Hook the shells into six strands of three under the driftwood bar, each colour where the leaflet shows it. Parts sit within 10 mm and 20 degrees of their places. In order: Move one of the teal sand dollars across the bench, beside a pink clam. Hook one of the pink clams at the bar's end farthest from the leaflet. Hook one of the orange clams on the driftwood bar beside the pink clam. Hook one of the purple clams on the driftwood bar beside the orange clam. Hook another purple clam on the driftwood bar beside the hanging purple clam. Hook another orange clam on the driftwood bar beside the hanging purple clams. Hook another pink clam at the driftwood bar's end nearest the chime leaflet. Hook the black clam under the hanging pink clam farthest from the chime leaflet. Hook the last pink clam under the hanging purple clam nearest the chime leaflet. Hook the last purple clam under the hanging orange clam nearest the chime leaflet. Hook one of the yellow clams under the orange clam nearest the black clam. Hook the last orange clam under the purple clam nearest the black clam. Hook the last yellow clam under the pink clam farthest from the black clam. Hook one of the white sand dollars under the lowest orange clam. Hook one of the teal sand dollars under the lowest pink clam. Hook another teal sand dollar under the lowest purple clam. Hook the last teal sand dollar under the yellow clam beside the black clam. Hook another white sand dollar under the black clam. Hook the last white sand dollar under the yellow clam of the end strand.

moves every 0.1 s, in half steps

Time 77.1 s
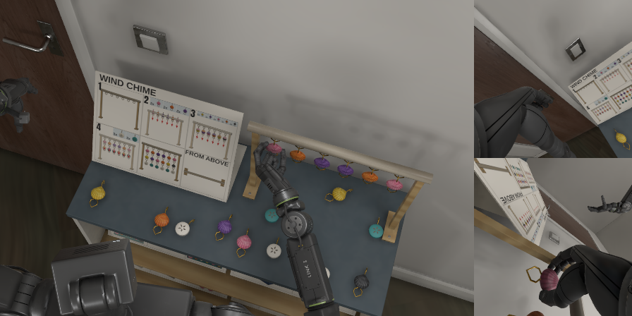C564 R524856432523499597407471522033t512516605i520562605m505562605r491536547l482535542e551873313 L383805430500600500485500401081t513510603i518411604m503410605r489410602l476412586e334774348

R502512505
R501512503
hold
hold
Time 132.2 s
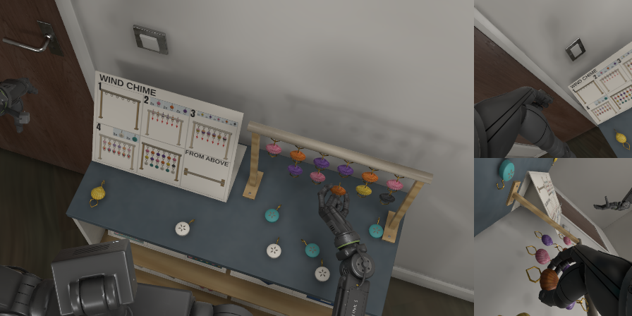C564 R566876413531501595408474531033t513516604i520562606m505562605r491536547l482535543e550871294 L383805430500600500485500401081t513510603i518411604m503410605r489410602l476412586e334774349

R513498530
R510500526
R507502518
R503504512
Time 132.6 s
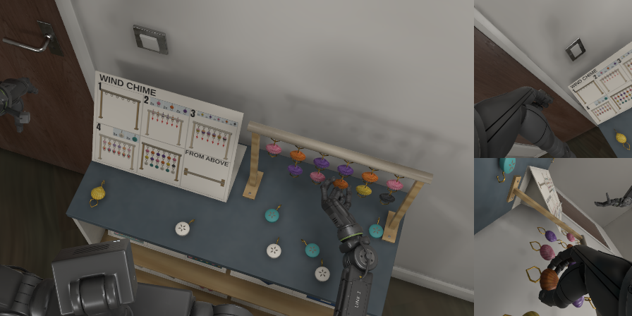C564 R567876417531503595409473531033t513516604i520562606m505562605r491536547l482535543e552870298 L383805430499600500485500401081t513510603i518411604m503410605r489410602l476412586e334774349

R503508508
R503510508
R502512505
R502512501
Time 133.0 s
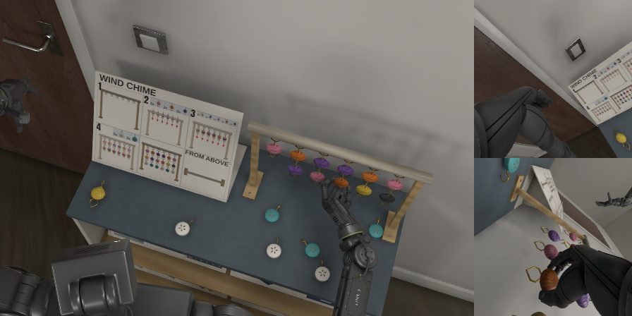C564 R568878419531503595409473531033t513516604i520562606m505562605r491536547l482535543e552871301 L383805430500600500485500401081t513510603i518411604m503410605r489410602l476412586e334774349

hold
hold
hold
hold
R499500497t500508499i499496499m500497500
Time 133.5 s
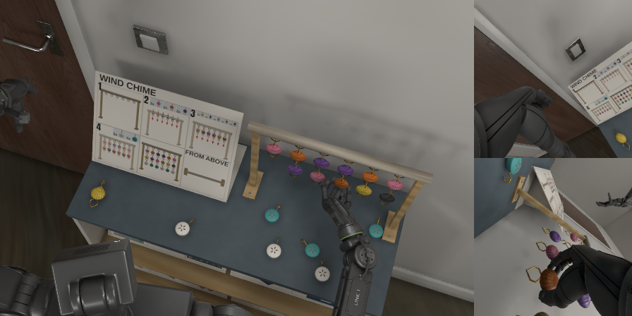C564 R568879418531503595409473531033t513516604i520562606m505562605r491536547l482535543e551872301 L383805430500600500485500401081t513510603i518411604m503410605r489410602l476412586e334774349

Rt501500500i500499500m500499500
Rt500499500i500501500m500501500
R500500500t500499500i500502500m500502500
Rt500499500i500503500m500503500
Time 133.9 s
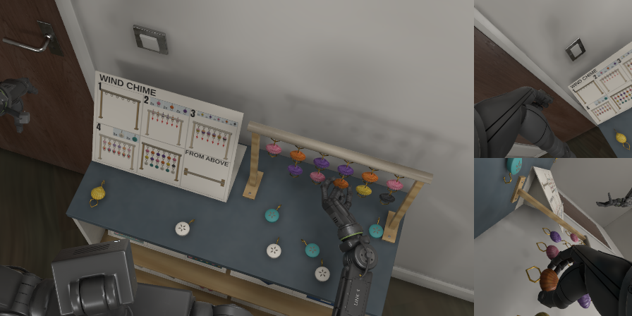C564 R568879418531503595409473531037t513514605i520564606m505564605r491536547l482535543e551872301 L383805430499600500485500401081t513510603i518411604m503410605r489410602l476412586e334774349

R500500496t500498500i500503500m500503500
R493498482t500497500
R484496467i500502500r500499502l500499502
R463498466r500499503l500499503
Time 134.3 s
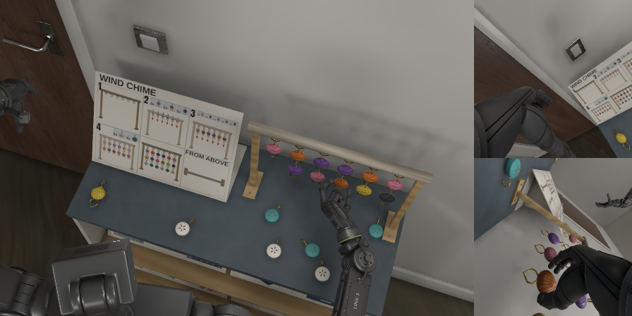C564 R567879415531503595409473531042t513512605i520567606m505566605r491535548l481534544e551872298 L383805430499600500485500401081t513510603i518411604m503410605r489410602l476412586e334774349

R437504474
R407510492m500501500r500499505l501499504
R384514506500500500500
R371516515493498501500r500499504l501499503
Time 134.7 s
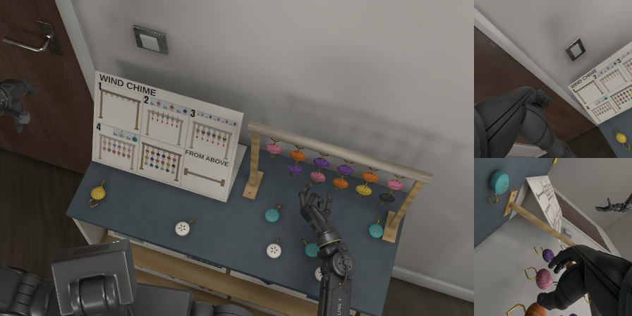C564 R551881414532503595409473531043t513511605i520567606m505567605r491534554l482533548e547875294 L383805430499600500485500401081t513510603i518411604m503410605r489410602l476412586e334774349

R365516519483496504500
R364514521476496505500l500500501
R365514519469494506500l500500501
R363514518466494507500
